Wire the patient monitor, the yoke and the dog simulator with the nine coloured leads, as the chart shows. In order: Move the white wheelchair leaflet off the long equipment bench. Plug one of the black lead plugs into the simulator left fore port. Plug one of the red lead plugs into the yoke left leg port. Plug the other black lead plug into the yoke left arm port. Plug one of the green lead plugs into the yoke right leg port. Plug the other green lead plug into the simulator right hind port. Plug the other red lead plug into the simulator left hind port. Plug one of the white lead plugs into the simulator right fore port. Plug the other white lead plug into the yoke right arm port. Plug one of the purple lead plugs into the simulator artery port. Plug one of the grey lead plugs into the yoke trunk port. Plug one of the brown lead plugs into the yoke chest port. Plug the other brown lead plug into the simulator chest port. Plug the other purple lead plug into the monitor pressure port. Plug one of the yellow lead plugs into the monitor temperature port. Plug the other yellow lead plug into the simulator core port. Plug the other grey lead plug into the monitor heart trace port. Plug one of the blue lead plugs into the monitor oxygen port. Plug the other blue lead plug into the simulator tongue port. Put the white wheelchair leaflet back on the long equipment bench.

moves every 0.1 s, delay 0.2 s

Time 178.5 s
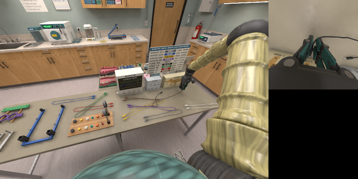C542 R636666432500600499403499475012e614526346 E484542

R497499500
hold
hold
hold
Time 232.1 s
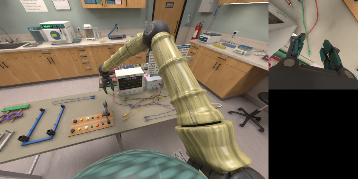C542 R438654415499600501425500434058e525534363 E484542

R488525519501489501500
R497522508501496501500
R502512502
hold
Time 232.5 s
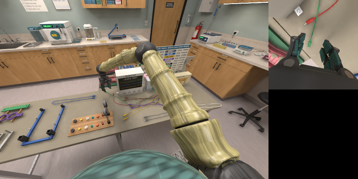C542 R429663426498600500442499418058e519549366 E484542

hold
hold
hold
hold
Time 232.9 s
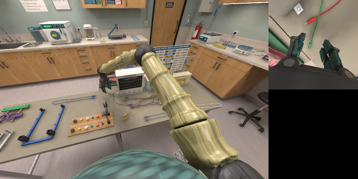C542 R430665427498600501443500418058e519549366 E484542

R501500500
hold
R501500500
hold
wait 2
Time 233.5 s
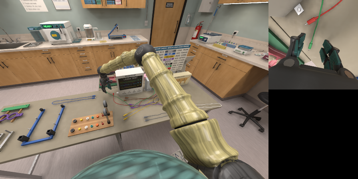C542 R430665427498600501443500418058e519549367 E484542

R499506502500500500463
R497513503
R496516504500501500500
R497514504
R499514502
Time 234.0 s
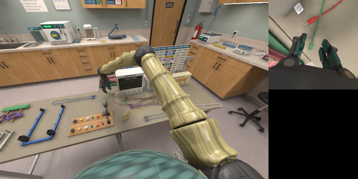C542 R429669428498600501442500418027e517553367 E484542

R500514501
R500512501
R500510500
R500507499
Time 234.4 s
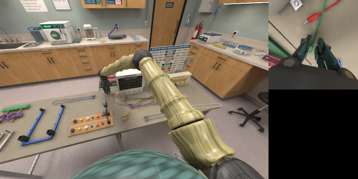C542 R429675429498600501442500419021e515558367 E484542

R500504499
R500503500500500500490
R500503500500500500490
R500503500500500500490
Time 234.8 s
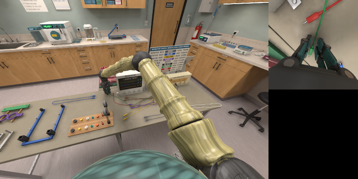C542 R429677429498600501442500419021e515559367 E484542

R500503500500500500487
hold
hold
hold
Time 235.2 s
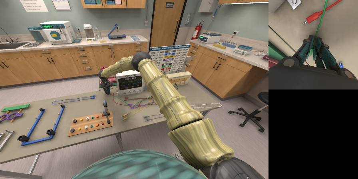C542 R429677429498600501442500419012e515559367 E484542

hold
R500498500
R500492500e504495500
R500476500e506486500
R502463496e509474498
R513462482500502500500e520459496
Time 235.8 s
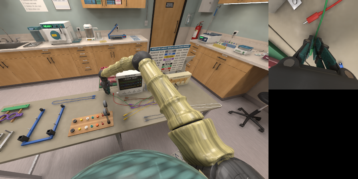C542 R429675429498600501442500419011e516556367 E484542

R524469466500504500500e529451495
R532479456500505500500e532450493
R537488453499505500500e531455491
R540494454499506499500e530461490
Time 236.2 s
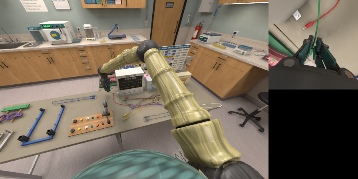C542 R436660419497600503439500421011e527536365 E484542

R544495457499506499500e530464489
R550495466498506500500
R557496476498506500500
R561498489499506499500
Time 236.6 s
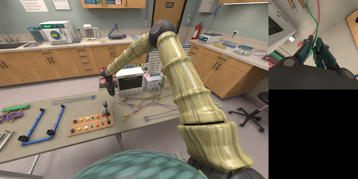C542 R454657400498600503432501426011e541519359 E484542

R562499500499506499500e543487494
R561500507499505499500e547494497
R561501511500505499500e547496496
R561500513500505500500
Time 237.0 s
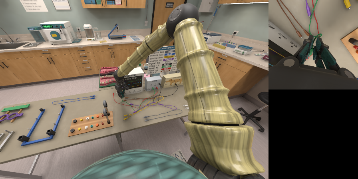C542 R480656396498600502426500433011e560512357 E484542

R561500513500505500500
R560499512500505499500e543499492
R560500512500505499500e544502491
R560500513500505499500e543502489
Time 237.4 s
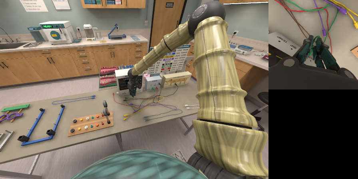C542 R507656402497600502421499438011e580511353 E484542

R560500513500505499500e542504488
R560500513500505499500e542505487
R560500512500505499500e541506486
R560500512500505499500e540506485
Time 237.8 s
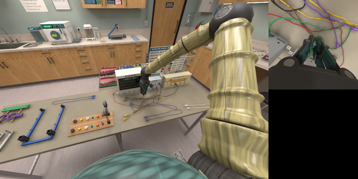C542 R533656407498600502417500445011e600513347 E484542

R559499512500505500500e538508485
R559499512500505500500e537509484
R560500513500505499500e535510484
R560500513500505499500e533511484
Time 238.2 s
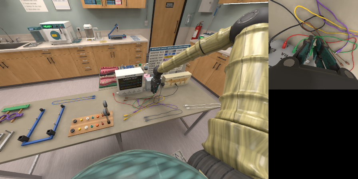C542 R560656412498600502413499451011e618517340 E484542

R559500512500505499500e531512484
R559499512500505499500e529513484
R559499512500505499500e527513485
R560500513500505499500e525514486
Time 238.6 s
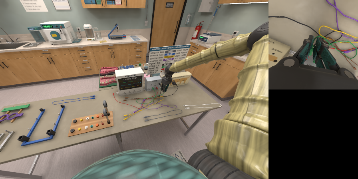C542 R586656418498600502409499458011e632523333 E484542

R559499513501505499500e523515487
R559500512501505499500e521516488
R559499512500505500500e518516490
R559499512500505500500e516516492
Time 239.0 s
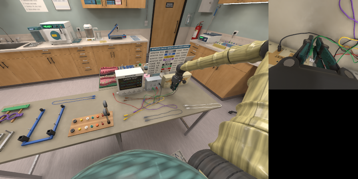C542 R612656423499600502406500465011e643530326 E484542

R559500513500505499500e513517495
R559502515500505499500e509519499
R554506517501505499500e505521505
R534516520e496522515
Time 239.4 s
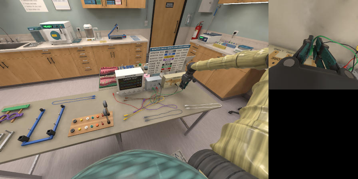C542 R639657429498600502404499472011e649539324 E484542

R513523521e487520523
R500522519500501498500e485518523
R494515513e489514516
R493505505e495510509
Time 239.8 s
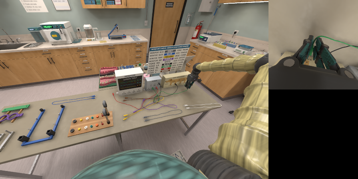C542 R651665437498600502403499476011e643547331 E484542

R493498501e498506503
Re499507503
hold
hold
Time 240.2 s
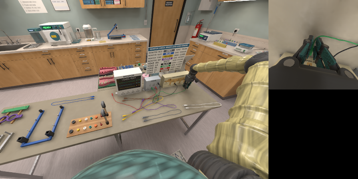C542 R646669439499600502403500476011e638547332 E484542

hold
hold
R494499506
R491500514
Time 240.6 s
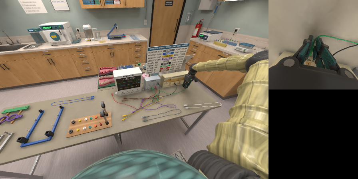C542 R645668438500600502403500476011e637546332 E484542

R491500516
R494501512
R498500508
R499501506
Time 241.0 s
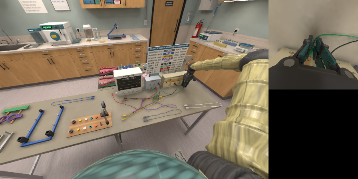C542 R644667444500600502403500476011e634548337 E484542

R499502506
R499502506
R500502505
R500502508502500501500
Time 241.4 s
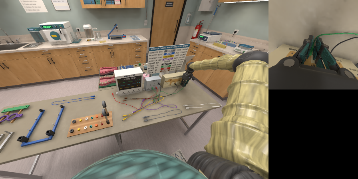C542 R645667448500600502403500476011e635551341 E484542

R499502510
R499501509
R499500507
R498500507
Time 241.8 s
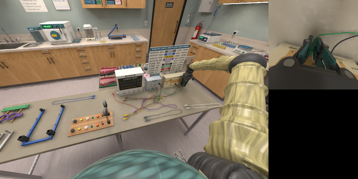C542 R647667451499600502403500477011e636554343 E484542

R498500506
hold
hold
R498500506502500500500
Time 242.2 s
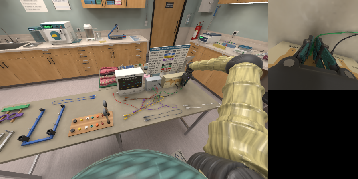C542 R647667452499600502403499476011e635555345 E484542

R498500507
R498499508
R498499507
R499500503
R500500500501500499500
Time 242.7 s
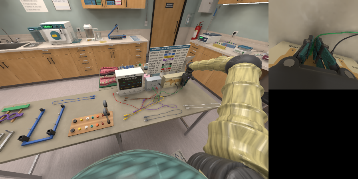C542 R647667453499600502403499476011e634555345 E484542

R500499499
R499499500500500500511
R499499499
R500500499
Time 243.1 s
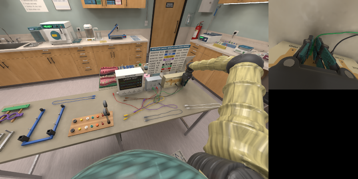C542 R647667452499600503403500476012e635554344 E484542

R500499498
hold
hold
hold
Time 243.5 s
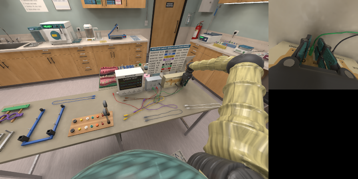C542 R647668451499600503403500476023e635554343 E484542

hold
R498498500
R497498500
R498496499
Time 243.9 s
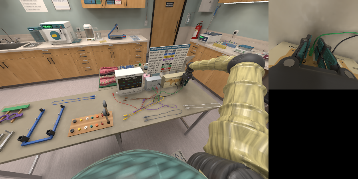C542 R647668451499600502403500476023e634553343 E484542

R499491498
R500481493
R502471484e516484482
R497466476e524482473
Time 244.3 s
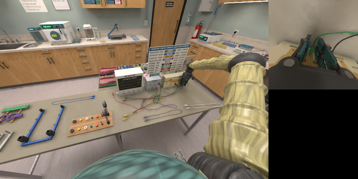C542 R646665451499600503403500476023e634550341 E484542

R484466471e524480470
R469473471e516478475
R453486477e503480487
R441496481e493484499
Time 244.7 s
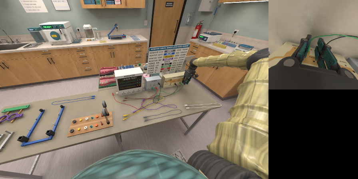C542 R641652441499600503403500476023e642539328 E484542

R437499482e489486504
R437498483e487487506
R437498482e485489508
R437499484e483490510
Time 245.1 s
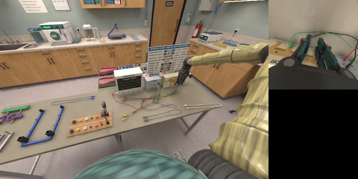C542 R616650432500600503403500476023e636529327 E484542

R437501485e481490512
R439502485e479490513
R441502485e477490512
R444502485e475489512
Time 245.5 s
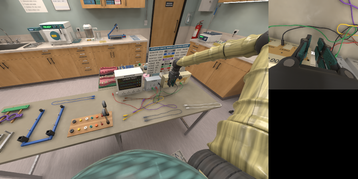C542 R591649426500600503403501476023e628521334 E484542

R446503485e472488513
R442501485e468487513
R438499484e465487513
R437498483e463488513
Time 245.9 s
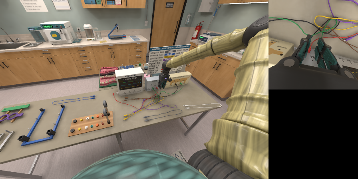C542 R567650419500600502403500476023e615515340 E484542

R439498483e461489513
R441500484e460490512
R442500485e458491511
R440500484e457493510
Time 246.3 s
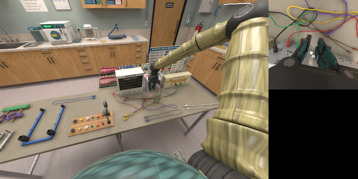C542 R541649413500600503403501476023e598510346 E484542

R439499484e456494509
R439498484e456495508
R440499484e455496507
R441500484e454497506
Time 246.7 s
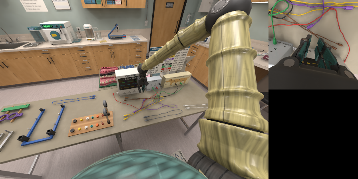C542 R514649406500600502403501476023e578506350 E484542

R440500485e454499505
R439499485e454501503
R440500485e454503502
R440501488500501501535e455505502
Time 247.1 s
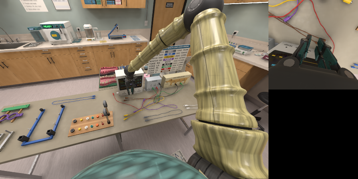C542 R488650400500600502403500476023e557506352 E484542

R439502496e455511504
R443506509500502500500e458520507
R454510528501504500500e466529512
R466516540501505501500
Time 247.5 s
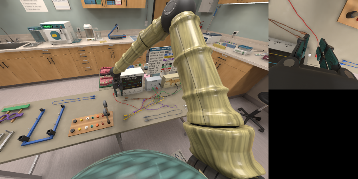C542 R462650397500600502403500477057e537511355 E484542

R477522542500504501500
R486527533500503501500
R495526518
R501520505
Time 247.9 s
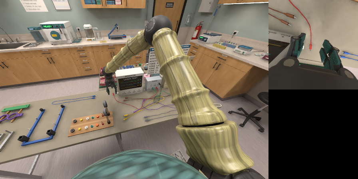C542 R447658412500600502401500483058e526527361 E484542

R502510501
R501503500501500500500
hold
hold
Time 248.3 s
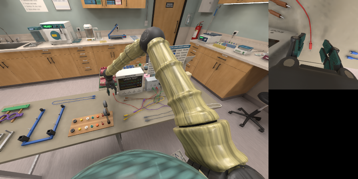C542 R447665415499600502401500484058e524531362 E484542

R502506502500494500463e506508504
R504512505500487500500e508515508
R505516507500485500500e508516508
R503514506500486500500e506515507
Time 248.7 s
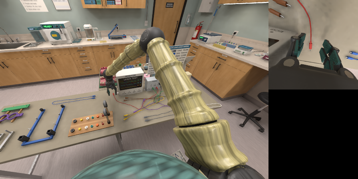C542 R448668416499600502403500475041e526534364 E484542

R502514503500491500500e503513505
R500514501e499510503
R500513500e497508502
R502513499e498506501
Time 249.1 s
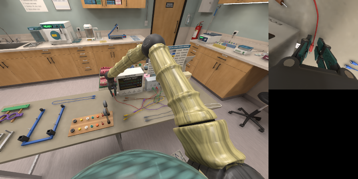C542 R448673418499600502408500462021e527540366 E484542

R504511501e500505501
R505510502e501506502
hold
R506509502
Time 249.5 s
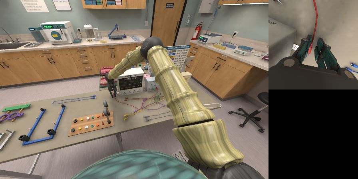C542 R448676418499600503408500462021e527541368 E484542

R506508502499501500479
hold
hold
R507508502499500499500
